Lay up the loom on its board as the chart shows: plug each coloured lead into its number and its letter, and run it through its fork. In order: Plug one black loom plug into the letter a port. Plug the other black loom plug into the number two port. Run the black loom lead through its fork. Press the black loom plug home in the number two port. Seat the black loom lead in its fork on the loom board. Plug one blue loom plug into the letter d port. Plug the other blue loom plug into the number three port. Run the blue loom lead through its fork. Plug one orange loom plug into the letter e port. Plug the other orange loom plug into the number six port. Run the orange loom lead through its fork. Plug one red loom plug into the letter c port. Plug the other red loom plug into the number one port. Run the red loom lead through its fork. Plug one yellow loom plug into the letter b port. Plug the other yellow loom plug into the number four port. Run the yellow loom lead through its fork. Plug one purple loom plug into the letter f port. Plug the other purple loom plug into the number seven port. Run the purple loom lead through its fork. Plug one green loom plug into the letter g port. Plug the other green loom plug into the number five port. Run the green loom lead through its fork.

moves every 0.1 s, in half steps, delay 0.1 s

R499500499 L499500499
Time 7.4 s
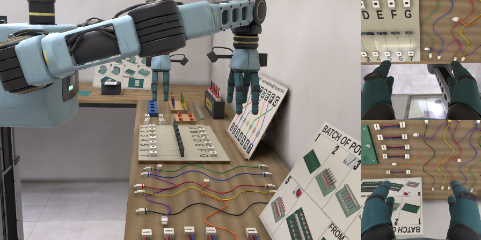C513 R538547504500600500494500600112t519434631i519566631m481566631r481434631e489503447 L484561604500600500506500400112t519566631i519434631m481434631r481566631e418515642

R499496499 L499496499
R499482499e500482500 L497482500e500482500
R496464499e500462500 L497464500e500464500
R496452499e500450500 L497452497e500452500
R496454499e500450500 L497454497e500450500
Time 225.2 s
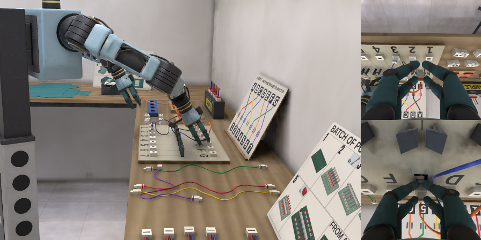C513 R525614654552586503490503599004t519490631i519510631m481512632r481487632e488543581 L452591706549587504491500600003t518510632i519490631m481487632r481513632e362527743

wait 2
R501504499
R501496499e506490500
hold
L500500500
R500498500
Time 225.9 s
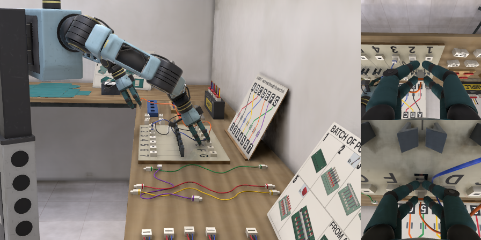C513 R525614654551586502490503599004t519490631i519510631m481512632r481487632e488543581 L452591706548587504491500600003t518510632i519490631m481487632r481513632e362527743

hold
hold
R499504499t500493500i500507500m500469478r500532478
R499508499500500500500t500482500i500518500m500480484r500520484
Rm500483485r500517485
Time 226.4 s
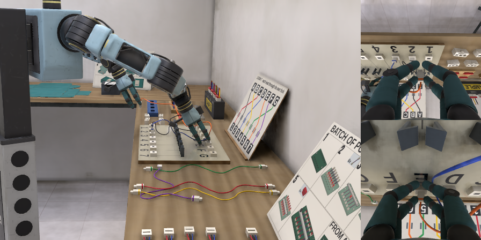C513 R525614654551586502490503599006t519489631i519511631m481513632r481487632e488542581 L452591706548587504491500600003t518510632i519490631m481487632r481513632e362527743

Rm500486488r500514488
Rm500488491r500512491
Rm500490494r500509494
R497500500i500504501m500493496r500507496
Rm500495498r500504498
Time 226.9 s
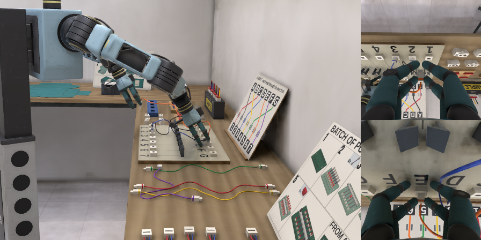C513 R525615654550586502490503599037t519472631i519525630m481514627r481486626e488543581 L452591706548587504491500600003t518510632i519490631m481487632r481513632e362527743

Ri500505501m500497499r500502499
Ri500505501m500499500r500500501
Ri500505501m500502501r500497502
Rm500505501r500495502
Rm500507502r500494502
R499502499m500510503r500491502
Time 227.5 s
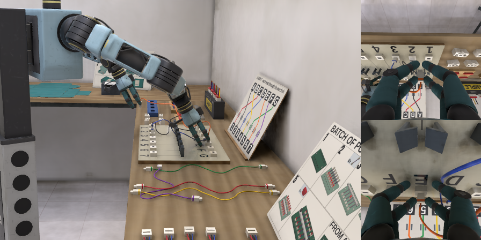C513 R525614654550586502490503599041t519472631i519529631m481516627r481483628e488543581 L452591706548587504491500600003t518510632i519490631m481487632r481513632e362527743

Rm500509503r500491502
Rm500507502r500493502
Ri500501500
hold
hold
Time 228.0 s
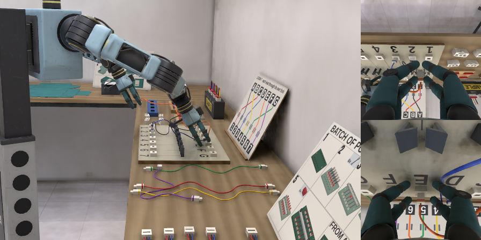C513 R525614654550586502490503599041t519472631i519530631m481527631r481472631e488543581 L452591706548587504491500600003t518510632i519490631m481487632r481513632e362527743

R483486498i500500499
R465470497
R443450498501502501500i500499500
R426438502504508507500i500499500 L494500500
R408432515510524521500 L489500506
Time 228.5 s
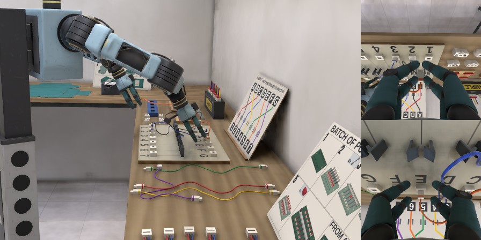C513 R518609654550587503491502600041t519472631i519529631m481528631r481472631e488542579 L452591706548587504491500600003t518510632i519490631m481487632r481513632e362527743

R396430528515540534500i500499500 L483502509
R386430538518552542500 L479502513
R382430542517558546500e495504545 L478502515
R381432544515562548500 L476500516
R385434542511562546500 L478500515
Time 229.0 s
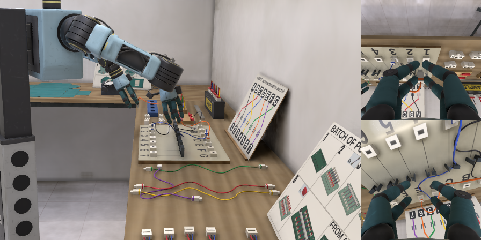C513 R495593661526596501524492597040t519472631i519528631m481528631r481472631e488542583 L449591709549587504491500600003t518510632i519490631m481487632r481513632e358526744

R398442538507556542500e490506554 L480502512
R416450530502546535500e497492544 L483502509
R445468520501530523500e502486527 L489502506
hold
R490496502500506506500
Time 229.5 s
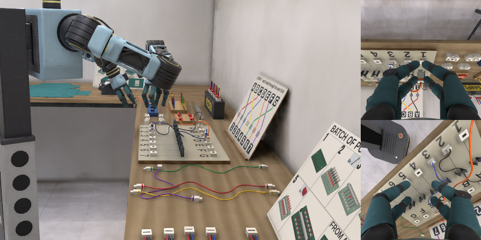C513 R476582668502600500557499582040t519472631i519528631m481528631r481472631e487541593 L445591711549587504492500600003t518510632i519490631m481487632r481513632e353525744

hold
hold
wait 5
R501502499
hold
R500502497
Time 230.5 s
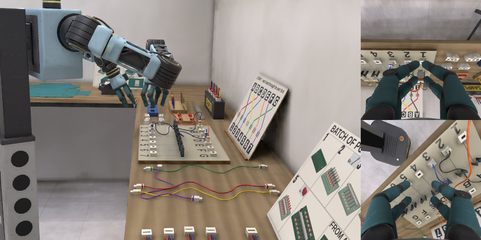C513 R475582668500600500558500581040t519472631i519528631m481528631r481472631e487541594 L445591711548587504491500600003t518510632i519490631m481487632r481513632e353525744

hold
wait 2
R500500517501492499500
R502500538500484497500
R505498573500472497500
R505496599498462496500
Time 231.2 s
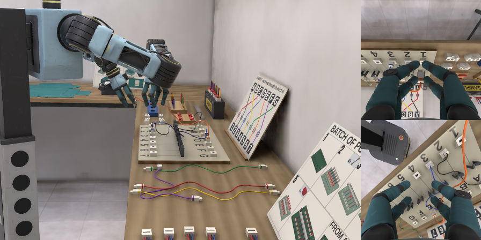C513 R476582672500600500554500584040t519472631i519528631m481528631r481472631e487540596 L445591711548587504491500600003t518510632i519490631m481487632r481513632e353525744

R507496614500456494500
R507500612500456494500
R505514588500466494500
R504526556501478496500
R502532527503488497500
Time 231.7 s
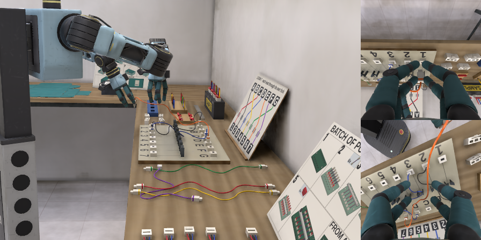C513 R477583694503600498527501596040t519472631i519528631m481528631r481472631e479534618 L445591712548587504491500600003t518510632i519490631m481487632r481513632e353525744

R502528510
hold
hold
R499504499
hold
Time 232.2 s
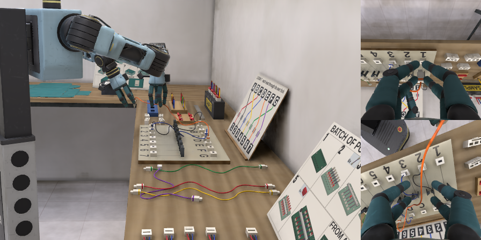C513 R478587697504600499524500597040t519472631i519528631m481528631r481472631e477535621 L445591711548587504491500600003t518510632i519490631m481487632r481513632e353525744

hold
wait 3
Rt500513501i500493501m500493501r500508501
Rt500514500i500489499m500489499r500511499
Rt500515499i500489499m500489499r500512498
Rt500515497i500488498m500488498r500512497
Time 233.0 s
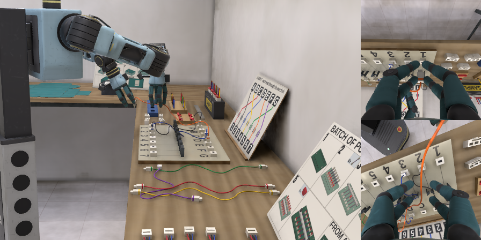C513 R478587697504600499524500597025t519482631i519523631m481523631r481478632e477535620 L445591711548587504491500600003t518510632i519490631m481487632r481513632e353525744

Ri500489498m500489498r500511498
Ri500490498m500489498r500510498
Ri500490498m500490498r500510498
Ri500490497m500491498r500508498
hold
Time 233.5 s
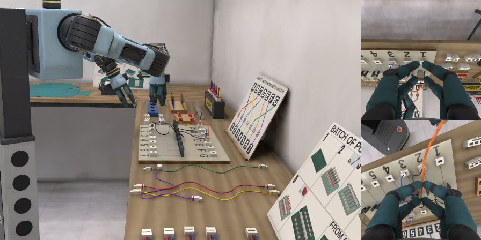C513 R478587697504600499524500597000t519495629i519510630m481508629r481492629e477535620 L445591711548587504491500600003t518510632i519490631m481487632r481513632e353525744

Rm500493497
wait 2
R505504483500498500500 L505502477
R513506463500494500500 L514502453501500501500
R525512433500490500500 L526504415
R536516410499488501500 L537506386
R543520394500484503500e546512400 L542508366e625540473
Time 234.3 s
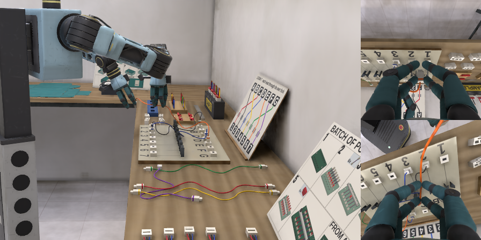C513 R480588691504600500521500598000t519494630i519510630m481508630r481492630e480537615 L447591705548588504491500600003t518510632i519490631m481487632r481513632e359527743

R544522387499484504500 L545508357
R544522387499482504500 L545508355503500500500
R543522386497482503500 L545508355
R543520389499482501500 L543508356
R544520387499484501500 L543506356500502500500
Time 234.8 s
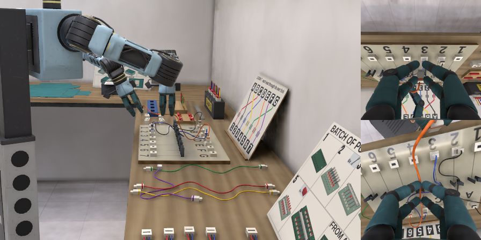C513 R490592668502600500508500600000t519494630i519510630m481508630r481492630e488539592 L458593675547588506491498600003t518510632i519490631m481487632r481513632e388536733

R544520387499484501500 L543506356500502500500
R543522389499484504500 L543508359e592518383
R540526397499484504500 L539516369501500499500
R533530410499486501500 L534524383501502499500
R523530439 L522530419
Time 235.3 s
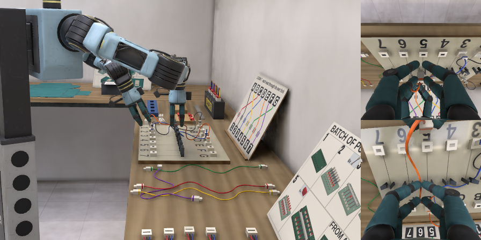C513 R499597644501600500496500600000t519494630i519510630m481508630r481492630e489537568 L468595644547588507491497600003t518510632i519490631m481487632r481512632e410543709

R512528464499494499500 L513534454
R504518484 L504526484
hold
hold
R497502500 L497502500500500500500
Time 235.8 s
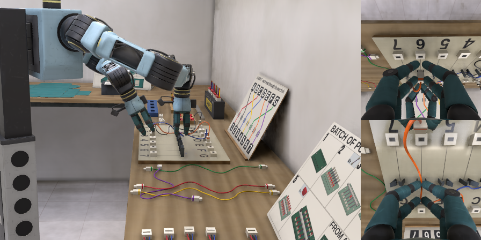C513 R503602635501600500491500600000t519494630i519509630m481508630r481492630e488537561 L471600633547588507492497600003t518510632i519490631m481487632r481512632e414545698

hold
hold
hold
hold
R497500503 L497502503
hold
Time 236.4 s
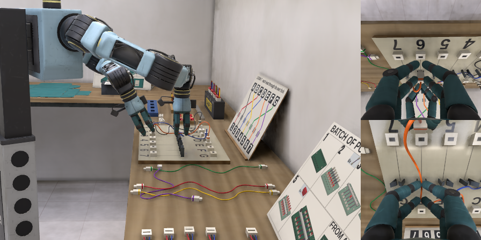C513 R503602635501600500491500600000t519494630i519509630m481508630r481492630e488537561 L471600633547588507492497600003t518510632i519490631m481487632r481512632e414545698

hold
R497500500
hold
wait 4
R497524500 L499512499
R497546500500502503500 L499522499
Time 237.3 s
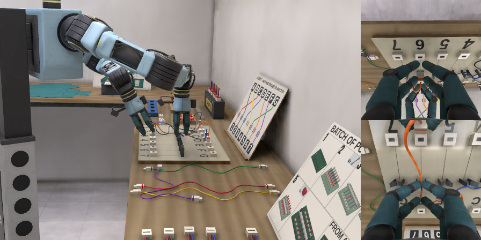C513 R503602636501600500491500600000t519494630i519509630m481508630r481492630e488537562 L471600633547588507492497600003t518510632i519490631m481487632r481512632e414545699

R497562500 L500530500
R496564502 L499532501501502501500
R497556500e497514509 L497530500
R496546499 L497528500
R498528493 L497520500
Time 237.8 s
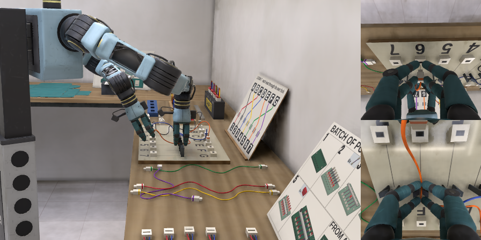C513 R503614636499600500492500600000t519494630i519509630m481508630r481492630e487541564 L472606633546588507493496600003t518510632i519490631m481487632r481512632e413547698

R498514490 L497514500
R500502486 L497508500
R500494489 L497506500
R498488493
R498484496 L499504501
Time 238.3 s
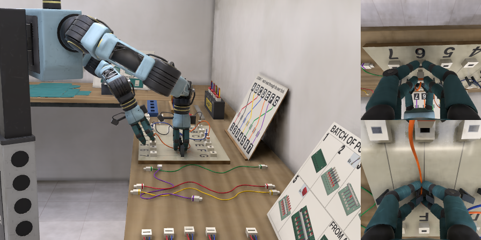C513 R503617634499600500492500600000t519494630i519509630m481508630r481492630e486541562 L472609633546588507493496600003t518510632i519490631m481487632r481512632e413549697

R499488499
hold
hold
hold
L499504499
L499508499
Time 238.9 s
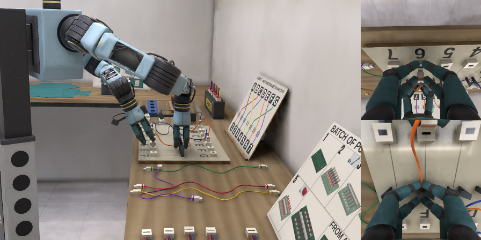C513 R503614633499600500492500600000t519494630i519509630m481508630r481492630e486540561 L472609633546588507493496600003t518510632i519490631m481487632r481512632e413549697

L499512499
L497514500
L497514500
L497514500
L497514500
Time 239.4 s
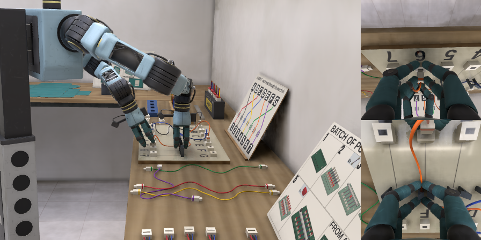C513 R503614633499600500492500600000t519494630i519509630m481508630r481492630e486540561 L472611633546588507493496600003t518510632i519490631m481487632r481512632e412549697

L497516500
L499516501
hold
L499512501
hold
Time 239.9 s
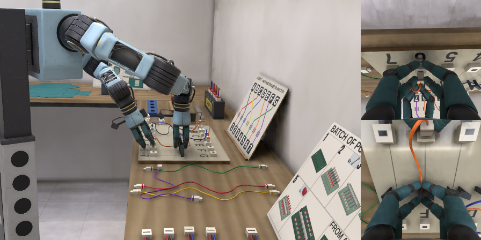C513 R503614633500600500492500600000t519494630i519509630m481508630r481492630e486540562 L472613633547588507493496600003t518510632i519490631m481487632r481512632e412550696

hold
hold
L501514501
L500518503
L500520503
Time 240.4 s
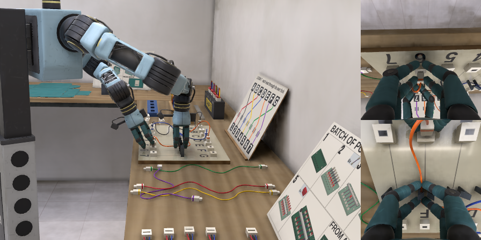C513 R503614633500600500492500600000t519494630i519509630m481508630r481492630e486540562 L471613633548588507493496600003t518510632i519490631m481487632r481512632e412550697

L500516500
hold
hold
hold
L500504500m500537475
L500496500
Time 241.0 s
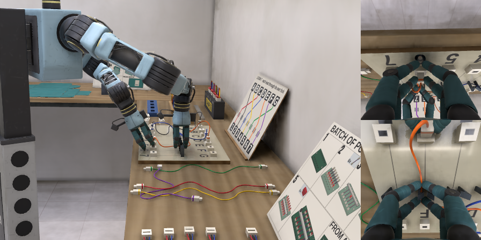C513 R503614633500600500492500600000t519494630i519509630m481508630r481492630e486540562 L472614633548588507493496600003t518510632i519490631m481487632r481513632e412551696

hold
L499498499
L499498499
hold
hold
Rt500484501i500511501m500513501r500487501 L499504499t500512500i500489500m500527481r500473481
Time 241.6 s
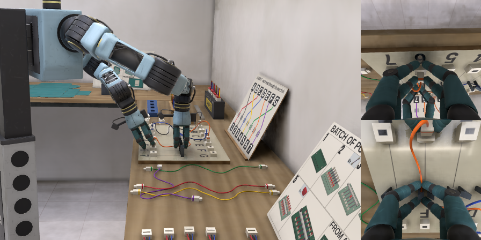C513 R503614633499600500492500600000t519494630i519509630m481508630r481492630e486540561 L472613633546588507493496600003t518510632i519490631m481487632r481513632e412550696

Rt500482502i500514502m500516502r500484502 L499508499t500518500i500482500m500519485r500481485
Rt500484502i500514502m500516502r500484502 Lm500516486r500484486
Rt500497501i500505501m500505501r500495501 L497506500m500513489r500487489
Rt500502500i500499500m500499500r500501500 Lm500511492r500489492
Lm500509494r500492495
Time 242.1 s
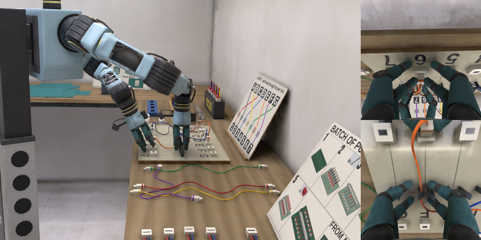C513 R503614633499600500492500600029t519477632i519522632m481523631r481477631e486540561 L472614633546588507493496600036t518527632i519474631m481486628r481513627e412551696

Li500497500m500506496r500494497
Rt500501500 Lm500504497r500497498
Li500496500m500502498r500499499
Lm500499500r500502500
Lm500497502r500504502
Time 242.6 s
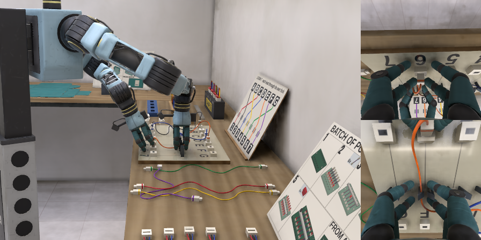C513 R503614633499600500492500600023t519480632i519520631m481520631r481480631e486540561 L472614633546588507493496600039t518528632i519473631m481485626r481515626e412551696

Li500499501m500495503r500506503
Li500501501m500491504r500509504
Li500501500m500490503r500509503
Li500502500m500492502r500507502
Lm500495501r500505501
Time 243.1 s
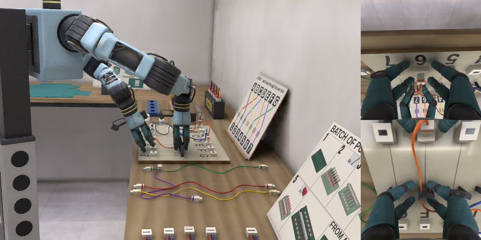C513 R503614633499600500492500600023t519480632i519520631m481520631r481480631e486540561 L472614633546588507493496600040t518528632i519471631m481477630r481523630e412551696

hold
hold
R497492500 L490492499
R497480500 L480482498i500501499
R497462500 L467466497
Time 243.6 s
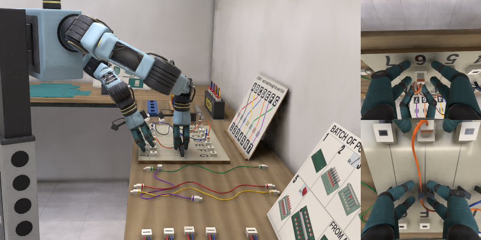C513 R503614633499600500492500600023t519480632i519520631m481520631r481480631e486540561 L471613633546588507493496600039t518528632i519472631m481473631r481528631e412551696

R497446500 L457452495i500499500e502484518
R500428500 L455438495i500499500e505480518
R500414500 L459430497e506478517
R499396499 L472420498e510476512
R497384500 L483416498
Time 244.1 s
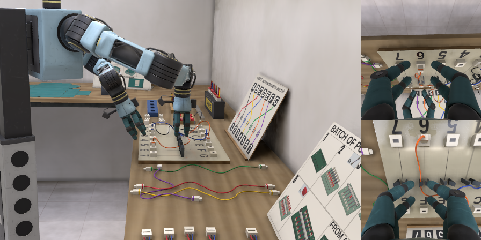C513 R503599634500600500492500600023t519480632i519520631m481520631r481480631e488536559 L463601632547588506493496600039t518528632i519472631m481472631r481528631e412547700

R497396500 L493426499
R497422500 L496444499
R499456499 L499468499
hold
R497494500
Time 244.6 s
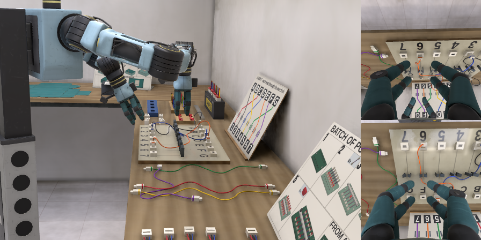C513 R503581633500600500492500600023t519480632i519520631m481520631r481480631e489530558 L462588632546588507493496600039t518528632i519472631m481472631r481528631e414543702

hold
hold
hold
B500496498
B501489494
R500502497 B501482489
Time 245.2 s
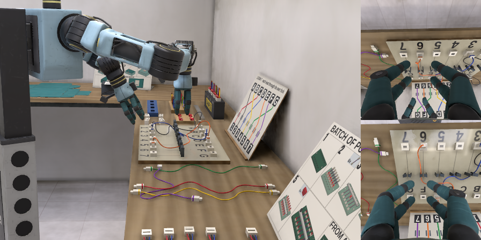C513 R503580633500600500492500600023t519480632i519520631m481520631r481480631e490529558 L462588632547588506493496600039t518528632i519472631m481472631r481528631e415543701

B501475484
B501467481
B502461477
B502456474
B501451471
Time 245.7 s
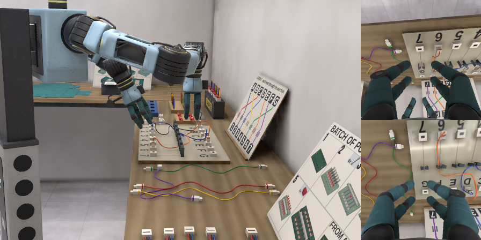C513 R513580613500600500498500600023t519480632i519520631m481520631r481480631e495529539 L472588614547588504500496600039t518528632i519472631m481472631r481528631e429543686

B501447468
B502444466
B502441465
B502440464
B501440464
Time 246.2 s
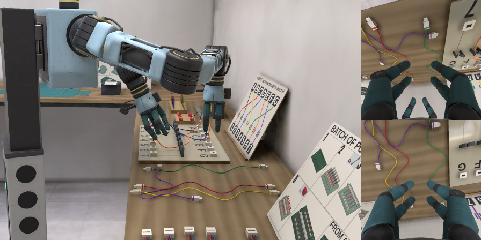C513 R528581572499600500511500599023t519480632i519520631m481520631r481480631e501529501 L488588578547588498512496599039t518528632i519472631m481472631r481528631e454543655

B501440464
B502441465
B502444467
B502448469
B501453471
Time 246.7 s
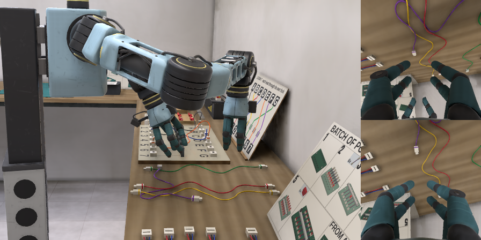C513 R539581525499600500524500597023t519480632i519520631m481520631r481480631e503529459 L500588537546588492525496597039t518528632i519472631m481472631r481528631e477543618

B501458474
B501463478
B502469482
B502477486
B501484491
